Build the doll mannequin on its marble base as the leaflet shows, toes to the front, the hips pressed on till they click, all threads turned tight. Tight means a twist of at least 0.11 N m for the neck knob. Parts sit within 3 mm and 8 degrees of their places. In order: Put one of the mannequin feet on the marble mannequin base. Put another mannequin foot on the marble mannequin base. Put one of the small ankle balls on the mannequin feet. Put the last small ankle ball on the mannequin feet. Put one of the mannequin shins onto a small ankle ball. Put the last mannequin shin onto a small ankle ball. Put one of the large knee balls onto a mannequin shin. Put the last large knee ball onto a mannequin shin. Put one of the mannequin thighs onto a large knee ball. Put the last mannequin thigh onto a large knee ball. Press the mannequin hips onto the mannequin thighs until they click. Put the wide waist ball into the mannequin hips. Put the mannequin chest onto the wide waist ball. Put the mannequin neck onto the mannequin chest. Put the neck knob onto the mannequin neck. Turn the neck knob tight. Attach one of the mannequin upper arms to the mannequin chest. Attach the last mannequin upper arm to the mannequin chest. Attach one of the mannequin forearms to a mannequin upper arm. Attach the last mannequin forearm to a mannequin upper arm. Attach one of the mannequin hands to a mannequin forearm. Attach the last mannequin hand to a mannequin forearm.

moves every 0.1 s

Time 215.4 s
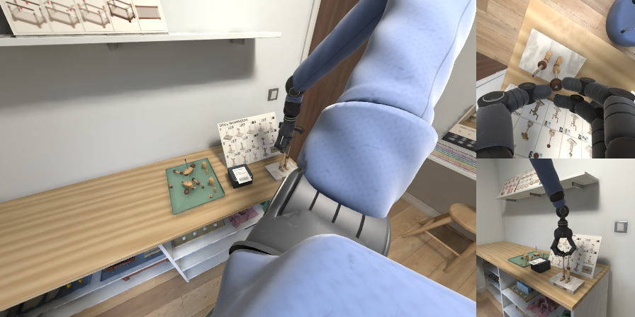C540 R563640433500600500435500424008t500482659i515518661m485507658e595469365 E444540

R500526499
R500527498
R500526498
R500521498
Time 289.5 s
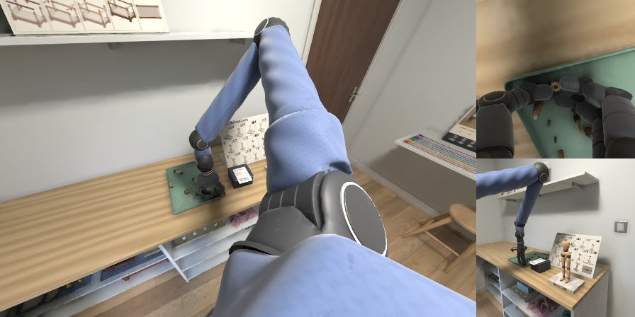C540 R462680383500600500401500488005t500484658i515515661m485509659e527511411 E444540

hold
R500496499
R501487500
R504476501
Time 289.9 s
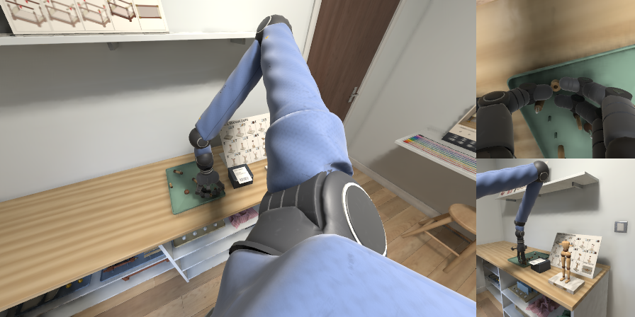C540 R463677384500600500401500488005t500484658i515515660m485509659e529509410 E444540

R510468503
R516464506
R520466508
R522471509
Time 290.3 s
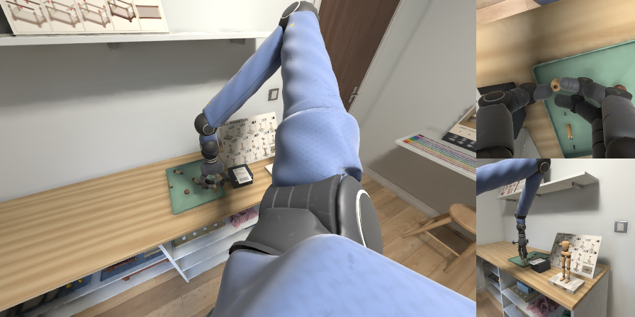C540 R470662387499600500401499487005t500484658i515515660m485509659e545502407 E444540

R522475510e544499492
R522477511e546507493
R522480510e543509493
R522482509e541513493
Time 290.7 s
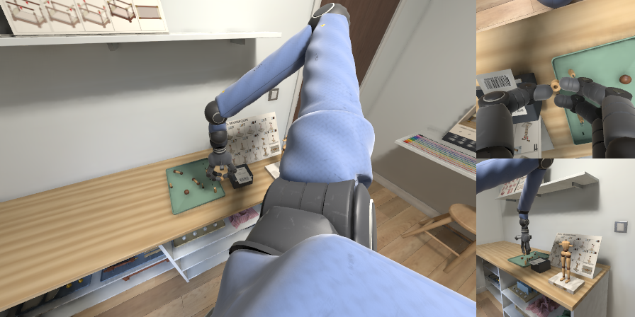C540 R479653392499600500401499487005t500484658i515515660m485509659e566504403 E444540

R521484509e537513492
R521485509e532506490
R521485509
R521485509
